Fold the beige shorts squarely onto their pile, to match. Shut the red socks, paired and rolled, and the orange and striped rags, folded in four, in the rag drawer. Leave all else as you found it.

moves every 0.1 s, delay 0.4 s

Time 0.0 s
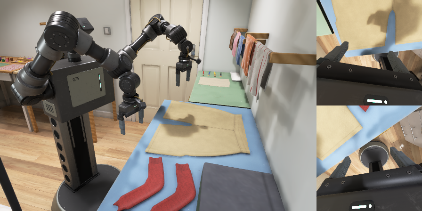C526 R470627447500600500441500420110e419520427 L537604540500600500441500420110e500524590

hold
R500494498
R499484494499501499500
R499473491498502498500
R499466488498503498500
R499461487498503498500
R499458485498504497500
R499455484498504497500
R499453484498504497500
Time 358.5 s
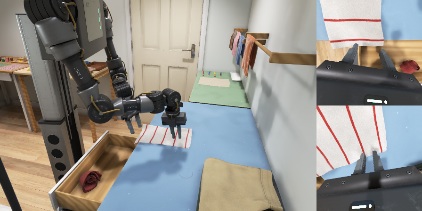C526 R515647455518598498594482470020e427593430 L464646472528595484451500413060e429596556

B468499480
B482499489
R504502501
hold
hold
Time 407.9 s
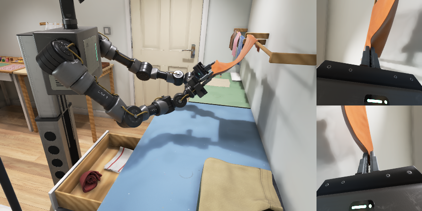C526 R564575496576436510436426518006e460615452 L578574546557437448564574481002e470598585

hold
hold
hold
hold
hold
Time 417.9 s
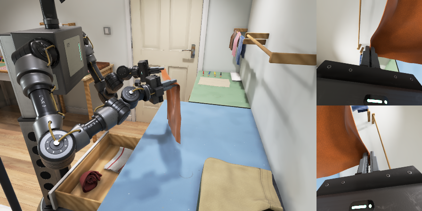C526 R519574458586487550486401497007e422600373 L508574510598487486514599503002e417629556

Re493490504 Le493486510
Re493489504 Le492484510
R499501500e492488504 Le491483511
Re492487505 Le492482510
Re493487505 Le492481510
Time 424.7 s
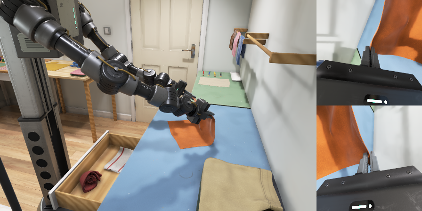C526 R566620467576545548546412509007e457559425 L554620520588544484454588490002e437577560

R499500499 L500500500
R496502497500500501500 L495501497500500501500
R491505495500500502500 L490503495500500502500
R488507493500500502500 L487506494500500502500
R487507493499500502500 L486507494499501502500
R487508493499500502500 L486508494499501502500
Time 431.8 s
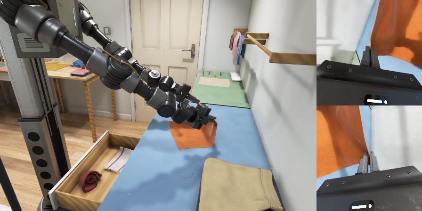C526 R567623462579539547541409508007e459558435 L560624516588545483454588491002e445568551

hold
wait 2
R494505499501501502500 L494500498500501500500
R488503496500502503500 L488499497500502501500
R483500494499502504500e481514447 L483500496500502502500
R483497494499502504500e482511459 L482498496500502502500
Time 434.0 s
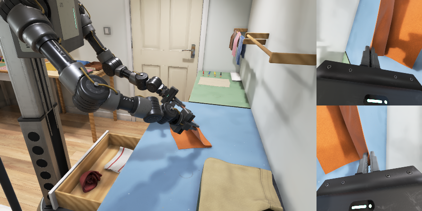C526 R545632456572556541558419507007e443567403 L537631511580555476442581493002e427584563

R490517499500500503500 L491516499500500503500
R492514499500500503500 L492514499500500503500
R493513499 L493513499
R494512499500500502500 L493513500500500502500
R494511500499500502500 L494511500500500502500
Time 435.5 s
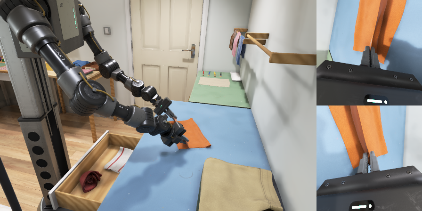C526 R534650454566564540567426508007e439572406 L526648510573563475433574492002e423587560

R508479501500500498500 L508479501500500498500
R508480501 L509479501
R510480501501500498500 L510481501500500498500
R511480501501500498500 L511481501500500498500
R512481502501500498500 L511482502501500498500
R513482502500500497500 L513481502501500497500
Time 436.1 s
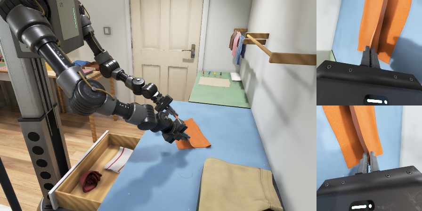C526 R536644455567563540566425508007e440570403 L529642510574562475435575492002e424587562

R516481502500500497500 L515480502500500497500
R517481502500500497500 L516482503500500497500
R518481502500500497500 L517482503500500497500
R518484503500500497500 L518484503501500497500
R518486503501500497500 L518486503500500497500
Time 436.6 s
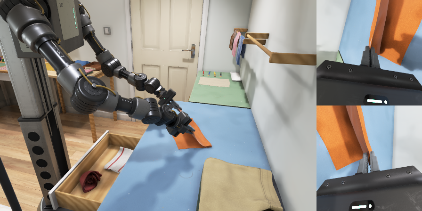C526 R542635455569560540563423508007e442567402 L534634511576560476437577492002e426585563

R517490503501500497500 L519489503500500497500
R517492502500500497500 L519493503500500497500
R517494503500500498500 L520494502
R517495503500500498500 L519497503
R516496503500500498500 L520496503500500499500
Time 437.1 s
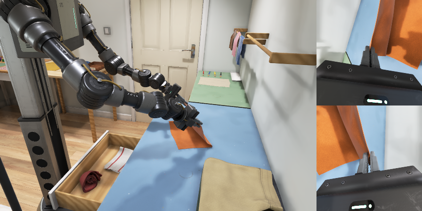C526 R550627457572557541559420507007e447564405 L542625512579556476441581493002e432582563

R515498503500500498500 L519498503
R513498503 L517499502
R510501502 L514502502
R508503502 L511506503
R506508501 L509512502500500501500
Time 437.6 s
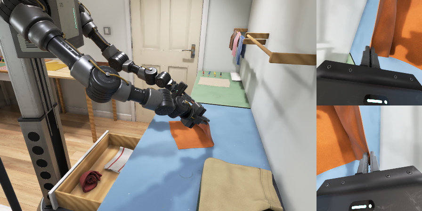C526 R559624458574554541556417507007e452561412 L552623513581553476444582493002e440575560

R505509501 L507515502
R503507501 L503510501
hold
hold
hold
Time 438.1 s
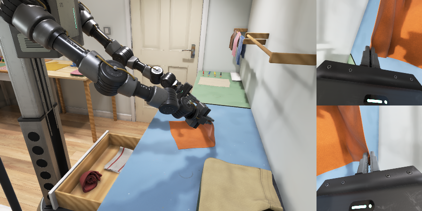C526 R564625459574553541555417507007e457558422 L559625514581553476444582493002e448566554

L500500500
hold
hold
hold
R500500500500500499500
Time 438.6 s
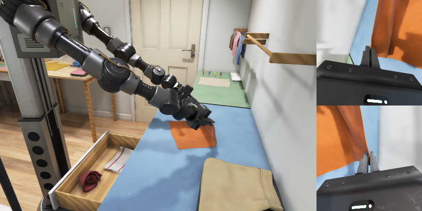C526 R565627459574553541555417507007e458558426 L560628515581554476443582493002e451562550

hold
hold
hold
hold
hold
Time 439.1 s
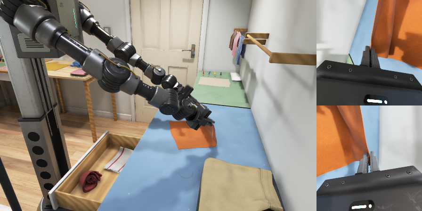C526 R565627459575552541555417507007e458558427 L560628515581554476443582493002e451561550

hold
R494503499500500501500 L494503500500500501500
R490506498500500502500 L488506499
R486509497500500502500 L483509498500500502500
R487508498500500502500 L484508497
R486509498 L485508498500500501500
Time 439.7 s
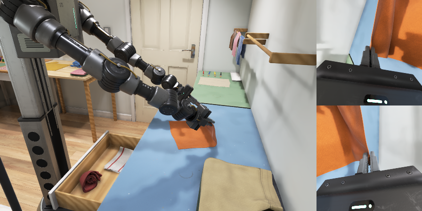C526 R565627459575552541555417507007e458558427 L560628514581554476443582493002e451561550

R487508498500500502500 L485509498500500501500
R487509498 L485509498
R488509498500500502500 L485509498499500501500
R487510498500500502500 L486509498499500501500
R487510497499500502500 L486509498500500502500
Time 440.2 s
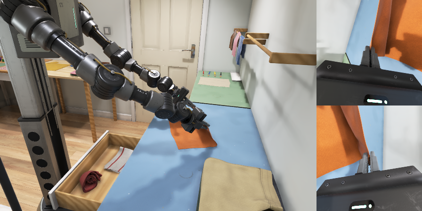C526 R558631458573555541557418507007e454562420 L553632514579556476441580493002e444570555

R487511498499500502500 L486510498500500502500
R487511499500499503500 L486510498500500502500
R487512498500500503500 L486509498499500502500
R488510498500500503500 L486509498
R488510498 L487509498500500502500
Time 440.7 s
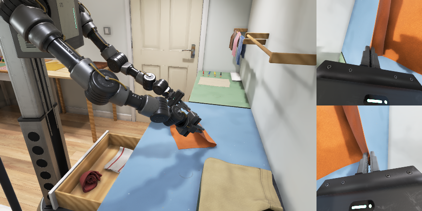C526 R552636457571558540560420507007e450565415 L545637513578558476439579493002e438576557

R488510498499500502500 L487509498500500502500
R488510499499500502500 L488507498
R489508499500500502500 L488508499500500501500
R489509499 L489508499500500502500
R490509499500500501500 L490507499
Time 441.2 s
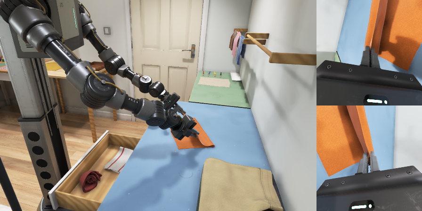C526 R545642456568561540564423508007e446568412 L538642511576560475436577492002e432581558

R491508499500500501500 L489507498
R491507498500500501500 L490507498500500501500
R491508499500500502500 L491506499
R492507499 L492505499500500501500
R495504500 L494504500500500501500
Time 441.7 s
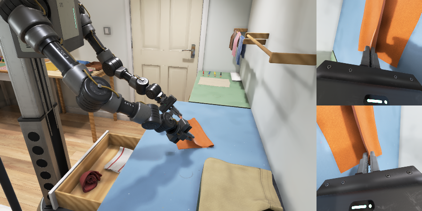C526 R540646456567563540566425508007e443570410 L533646511574562475435575492002e428584559

hold
hold
hold
hold
hold
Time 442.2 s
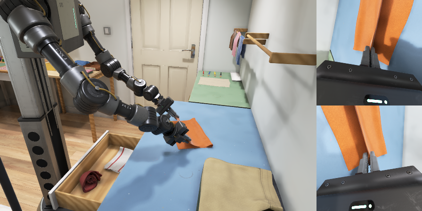C526 R537649455566564540567426508007e441571409 L529648510574563475434574492002e426585559

hold
R500499501
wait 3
R498501499 L498501499
R495502499 L496502499
R493503498 L494502499
R493502498 L494502499
R493502498 L494502499
R494502499 L495503499e494503498
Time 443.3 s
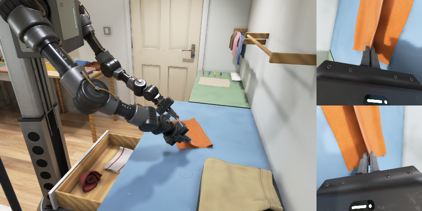C526 R537649455566564540567426508007e440572408 L529648510573563475433574492002e425585559

R496502499 L497502500e495502498
Le497501498
hold
hold
hold
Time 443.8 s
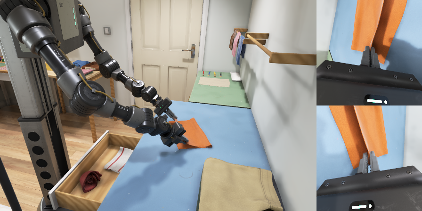C526 R534650454566564540567426508007e438573407 L527649510574563475434574492002e423587559

R502498500500500500510 L502498501500500500511
R504496501500500500519 L504496501500500500524
R505495501 L505495501
R505495501 L504495500
R500496500 L499496500
R494497499 L494498499
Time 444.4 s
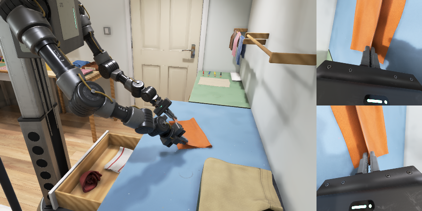C526 R534650454566564540567426508016e438573406 L526649510573563475433574492002e423587559

R490499498 L491499499
R490498498500500500503 L490498499
R491499499 L491498499
R491499499 L491499499500500500503
R492498500 L492498499
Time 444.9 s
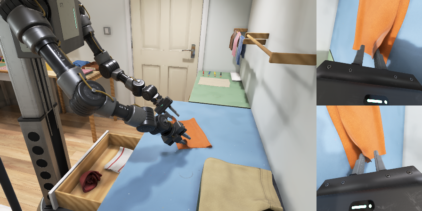C526 R534649455566564540567426508026e438572405 L527647510573563475433574492026e423587560

R492497499e495497490 L491498499
R491496499 L491497499
R491495499 L491495499
R491495499 L492494499
R492494499 L492495499
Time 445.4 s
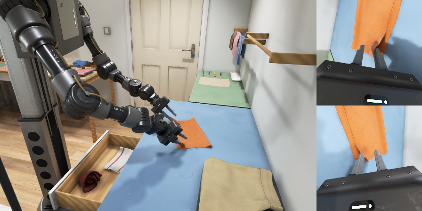C526 R530648454566564540567426508029e435573401 L523646509573563475433574492029e418589561

hold
L498498500
hold
hold
hold
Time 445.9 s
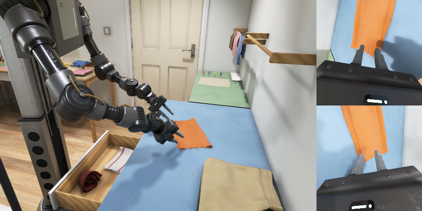C526 R525646453565564540567426508029e432572396 L518644509573563475433574492029e414591563

R496497501498500503500 L497497500499500504504
R492494502497501507496 L493494499499501507508
R489494502495501509500 L490494500499501510500
R488497503495501511492 L488497500500501511505
R486499503495502513500 L487499499499501513500
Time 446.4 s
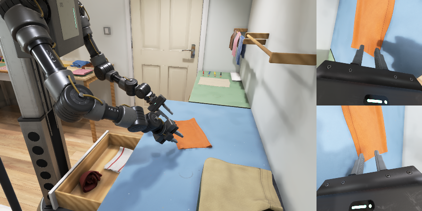C526 R525645453565564540567427508029e432572395 L518644509573563475433574492029e414591563

R485500503494502514496 L486501498499501515505
R483501504494502515500 L484502498499501516500
R483502504493502516496 L483502499499501516506
R482502504493502516500 L482502499499501516500
R483502503493502515500 L484502499499501516500
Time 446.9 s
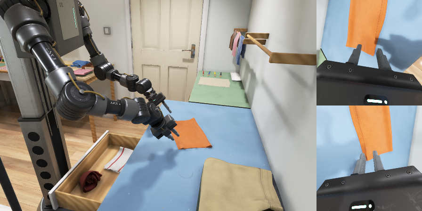C526 R520643454555576534578438511021e434569394 L513642508562574473422562492042e413592564

R488502502495501510500 L490501499499501511500e506496490
R495501501498500505500 L496500499e508497502
R497501501499500503496 L498501501500500502505e508498508
R493501502498501507500 L494501500500500506500e507496498
R487502503495502511500 L488501499499501511500e507495488
